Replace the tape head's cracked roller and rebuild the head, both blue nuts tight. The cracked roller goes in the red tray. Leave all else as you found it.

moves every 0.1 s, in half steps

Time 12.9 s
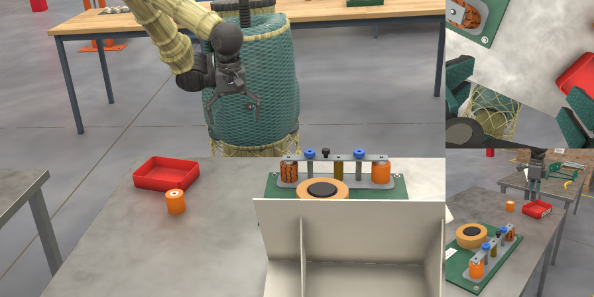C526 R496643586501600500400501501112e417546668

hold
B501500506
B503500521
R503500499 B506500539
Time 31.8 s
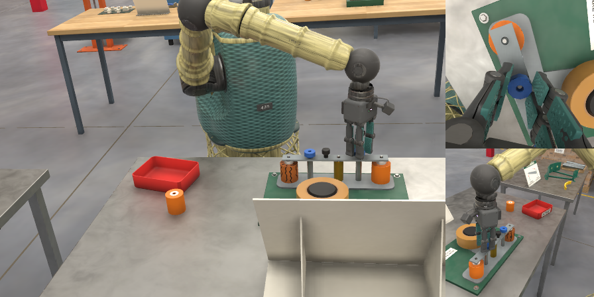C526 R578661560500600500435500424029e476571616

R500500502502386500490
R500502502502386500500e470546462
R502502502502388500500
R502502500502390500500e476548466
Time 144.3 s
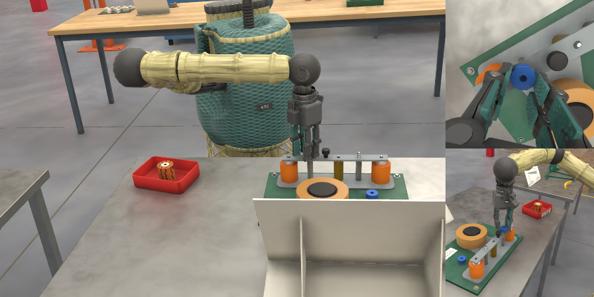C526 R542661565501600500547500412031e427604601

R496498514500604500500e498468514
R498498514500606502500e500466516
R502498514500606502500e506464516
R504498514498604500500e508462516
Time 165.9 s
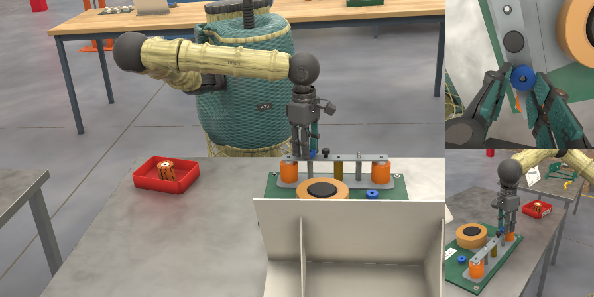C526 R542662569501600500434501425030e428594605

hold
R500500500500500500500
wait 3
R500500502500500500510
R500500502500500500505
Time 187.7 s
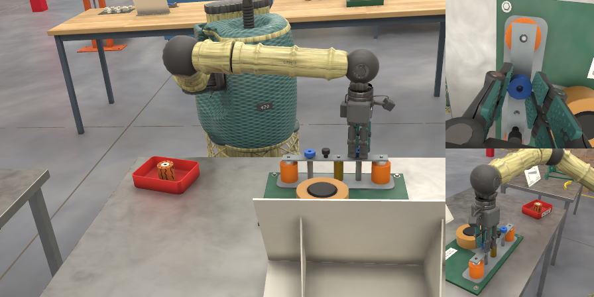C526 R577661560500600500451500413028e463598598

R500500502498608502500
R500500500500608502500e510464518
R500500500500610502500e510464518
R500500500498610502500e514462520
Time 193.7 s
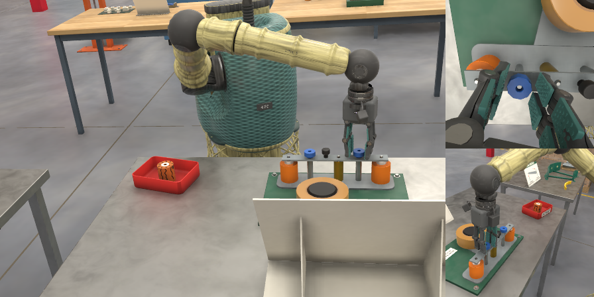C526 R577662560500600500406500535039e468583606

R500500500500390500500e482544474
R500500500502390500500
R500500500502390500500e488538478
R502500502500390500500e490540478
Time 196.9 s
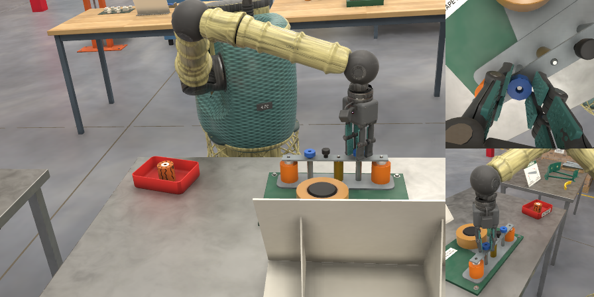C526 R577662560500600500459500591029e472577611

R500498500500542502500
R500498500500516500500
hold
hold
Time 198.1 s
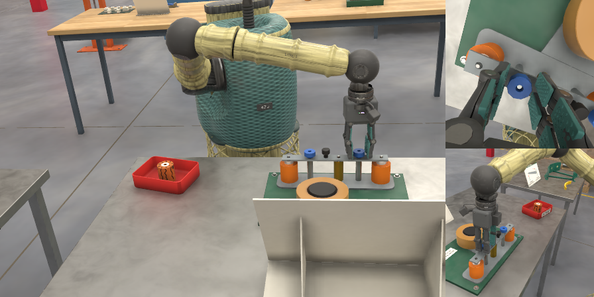C526 R577662561500600500400500496038e467587604

R500500500502390500500e484540478
R500500500502392500500e488540478
R500502500502392500500e490538480
R502502500500392500500e494536482
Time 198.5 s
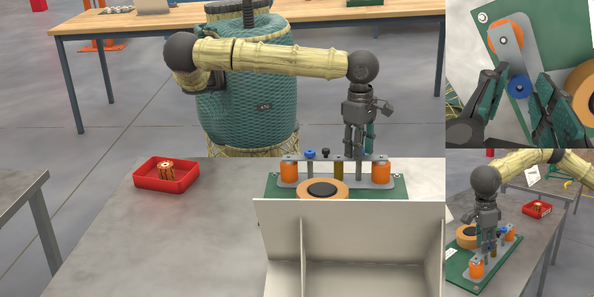C526 R577662560500600500434500425038e464596599

R502500500500394500500
R500500502500396500500e494532486
R500498502500398500500
R500502500502396500500e496530488
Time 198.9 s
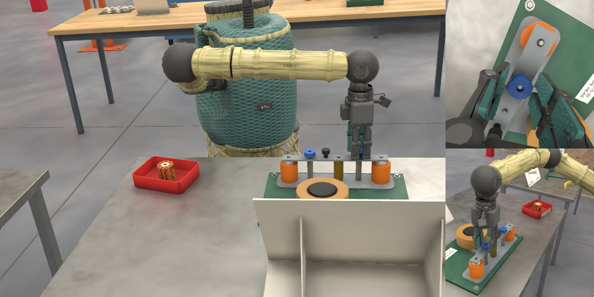C526 R577662560500600500505500400038e462602596

R502500500502394500500e498532488
R502502500500408500500
R500500502500440500500e498516494
R500498502500480500485
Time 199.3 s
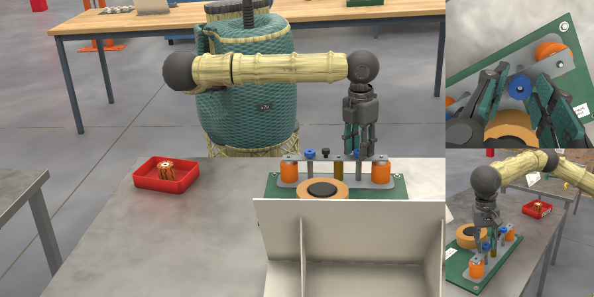C526 R577662561500600500558500418038e462607594

R500500500500526500500
R500500500500562500500e502484506
R500498502498588502500e504480508
R500498502498600502500
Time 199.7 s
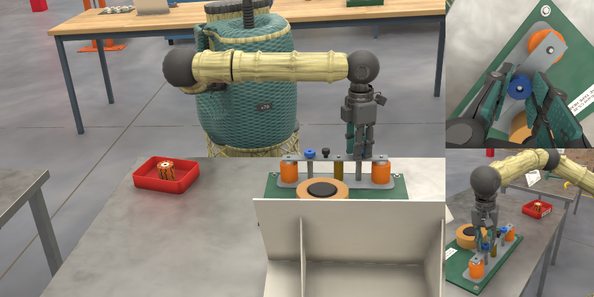C526 R577662560500600500512500401028e462605595

R500498502498604500491e504468512
R500498502498606500500
R500498502498608500500e506468514
R500498502498608500500
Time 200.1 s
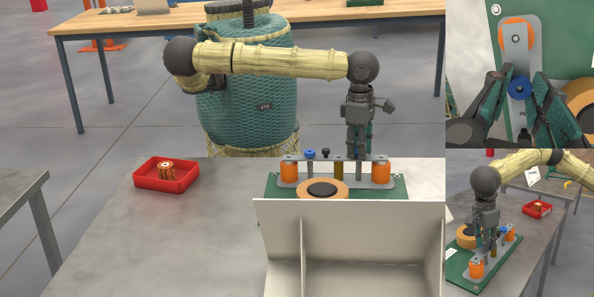C526 R577662560500600500438501422028e463598598

R500498502498608500500e508466516
R500498502498610502500
R500498502498610502500e512462520
R500498502498610502500
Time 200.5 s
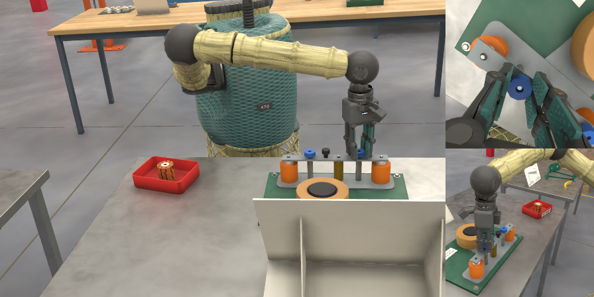C526 R577662560501600500400501492028e465591602

R500498502498610502500e516460524
R500498502498610502500
R500498500500610502500e520460526
R500498500500612502500
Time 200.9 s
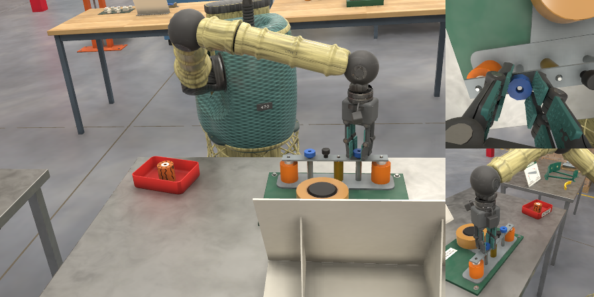C526 R577662560501600500426500567028e469582607

R498498500500610502500e524458530
R498498500498584502500
R498498500500546502510e512484514
R500498500500496502500
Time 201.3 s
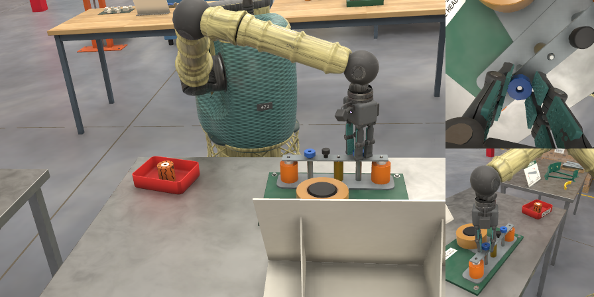C526 R577662560501600500467500594033e472576611

R500498500500454502500e490518486
R500500502500420502500
R500502500500400500500e478540472
R500500500500390500500
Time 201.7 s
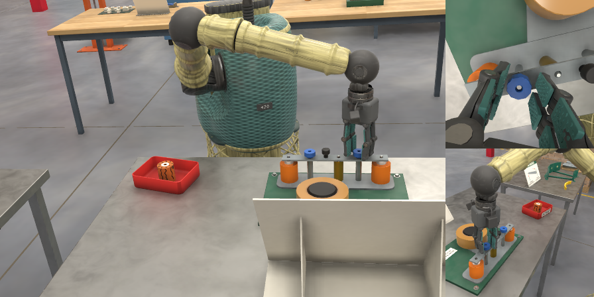C526 R577662561500600500418500557038e469581608

R500500500502388500500e480544472
R502500502502390500500e484544472
R502502500500392500500e486540476
R500500500500392500500e488536480
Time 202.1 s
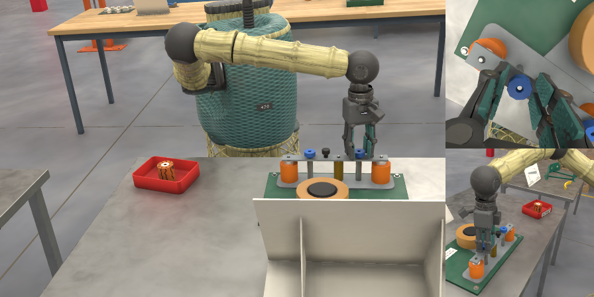C526 R577662560500600500402500479038e466590602

R500500502500394500500e490536482
R502500502502394500500e492536482
R500500500502394500500e494536482
R500500500500394500500
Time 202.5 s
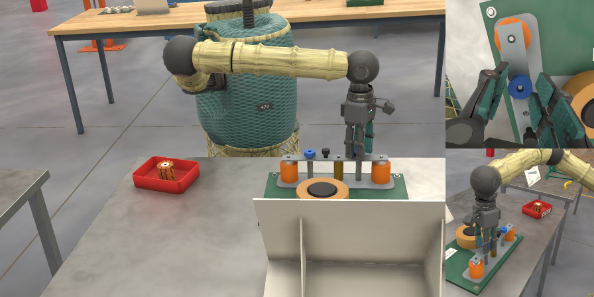C526 R577662560500600501446501416038e463598598

R500500500500394500500e496532486
R502500502500394500500
R502502500500394500500e496532486
R500500500500406500500
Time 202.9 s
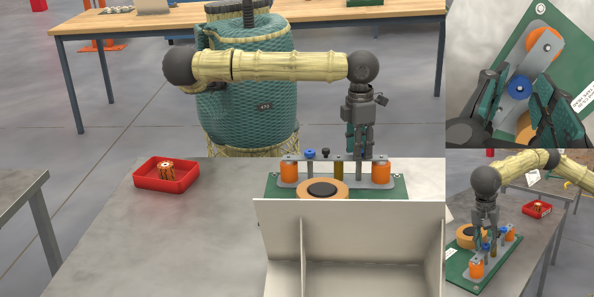C526 R577662560500600500522500402038e462604595

R500500500500438500500
R500500502500480500481e502506498
R502500502500526500500
R500500500500562500500e504488504
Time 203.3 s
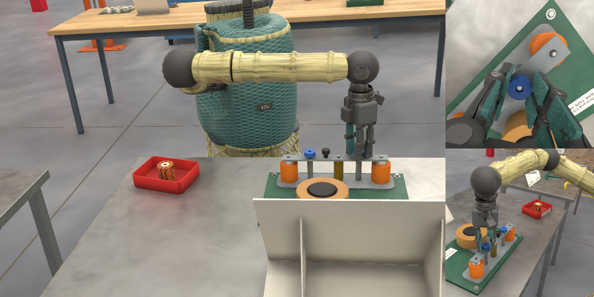C526 R577662560500600500525500403028e462605595

R500498502500582500500
R500498502500590500500e504476510
R500498502500594502500
R500498502500596502500e506474512
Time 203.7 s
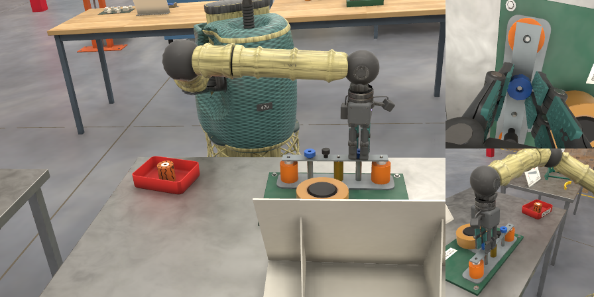C526 R577662560500600500459500409028e463600597

R500498502500594500500
R500498502500594500500e506470514
R500498502498594502500e508470514
R500498502498590502500
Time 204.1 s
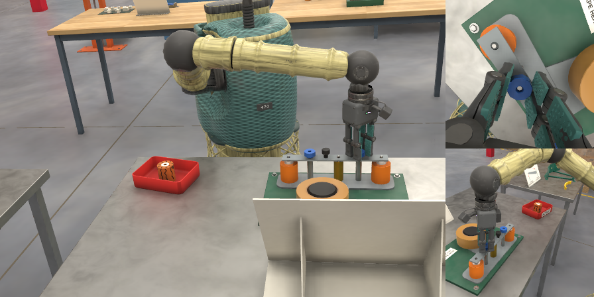C526 R577662560501600500410501456028e464595600

R500498502498582502500e510470516
R500498502498568502500
R500498502500552502500
R500498502500534502500
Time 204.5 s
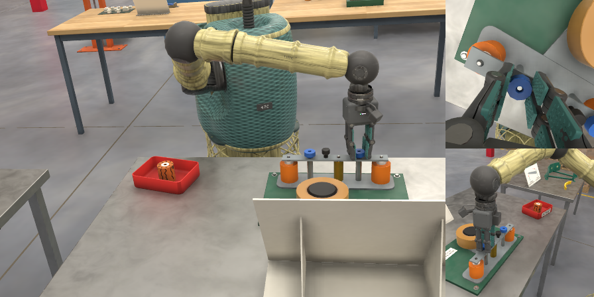C526 R577662560501600500400501501028e466589602

hold
R500498502500504502500
hold
hold
R500498502500530502500e504494504
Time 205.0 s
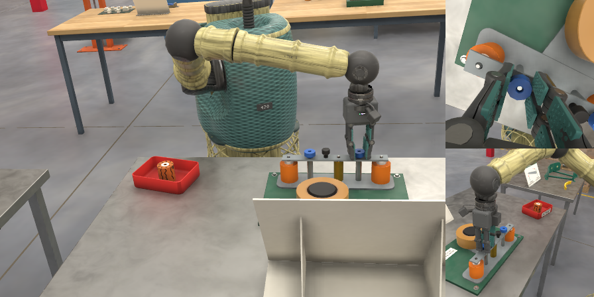C526 R577662560500600500400500504028e466588603

R500498502500554502500
R500498502500548502500
R500498502498532502500e504488508
R500498500498526500500
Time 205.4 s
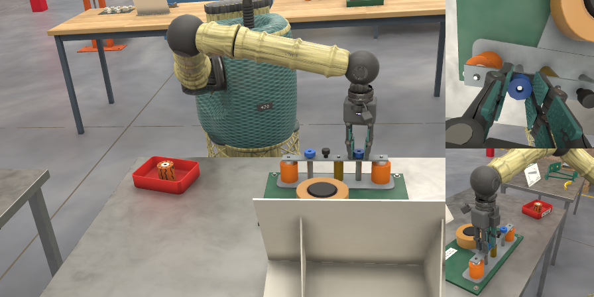C526 R577662560500600500406500534028e467586605

R500498500500524500500
R500498500500516500500
hold
R500498500500506500500
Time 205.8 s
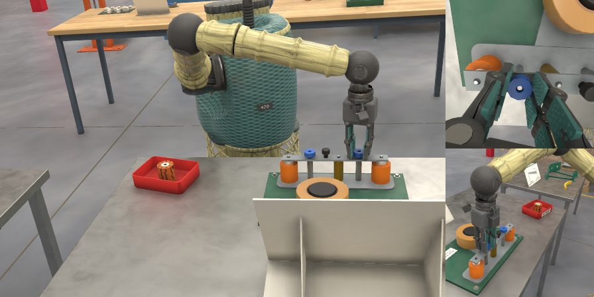C526 R578662560500600500410500543028e468585605

hold
R500498500500504500510
hold
hold
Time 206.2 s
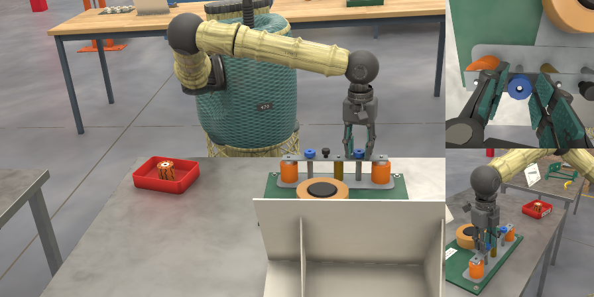C526 R577662560500600500410500544038e468585605

R500500502
R500498502
R500486500
R496470502500500500503
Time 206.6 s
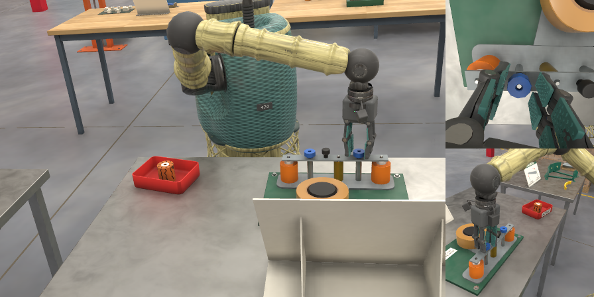C526 R577660560500600500411500545038e468584606

R480452508e478480512
R458442516500500500512e456474516
R428444529e426466523
R408450537500500500509e404466527
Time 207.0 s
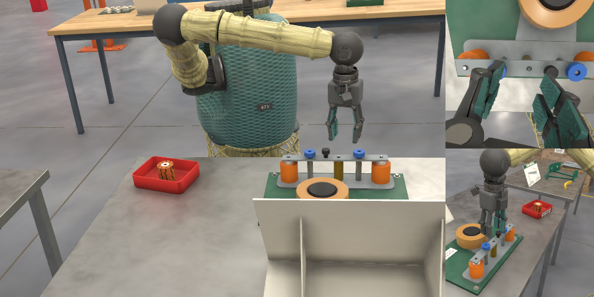C526 R566649565500600500411501545054e458578610

R396458541e392472531
R392466543502500502509e392478533
R390472543e390484537
R390474545502500502509e390488541
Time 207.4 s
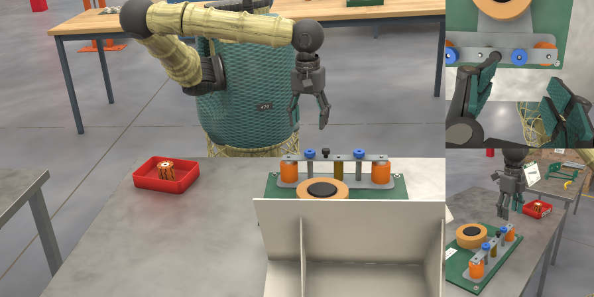C526 R543642574500600500411500545072e435573617

R388476545e388496543
R390476543502500500508e390502545
R396480541e398506545
R408482537502500502504e412508543
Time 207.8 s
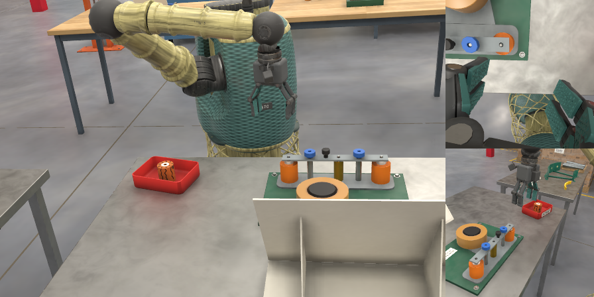C526 R520637583501600500411501545089e411573627

R434488527e438508530
R458494516e462506520
R482498506e484502508
Re496500502
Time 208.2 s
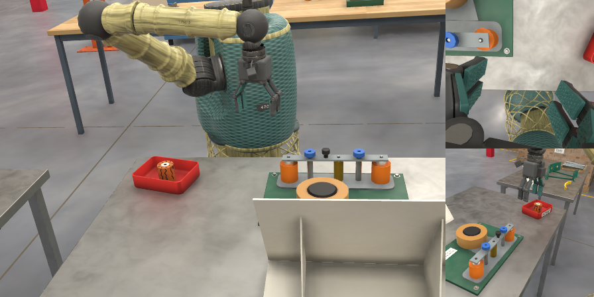C526 R512636586500600500411500545090e401574632

hold
R502500502
hold
hold
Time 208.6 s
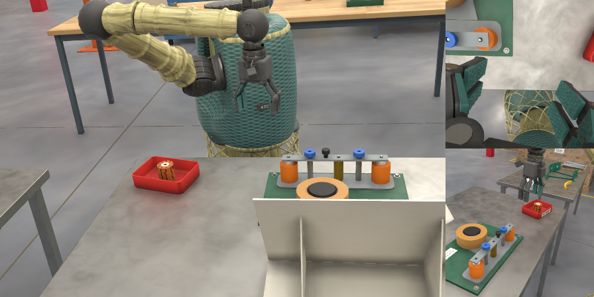C526 R512636586500600500411500545090e401574632

hold
hold
hold
hold
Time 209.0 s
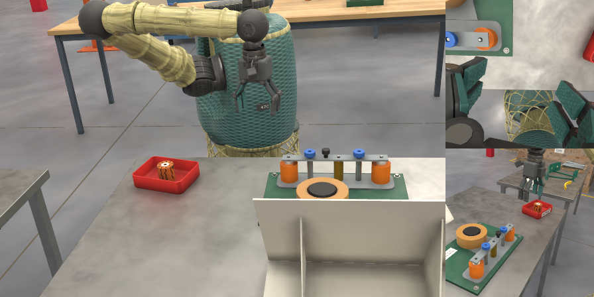C526 R512636586500600500411500545090e401574632

done
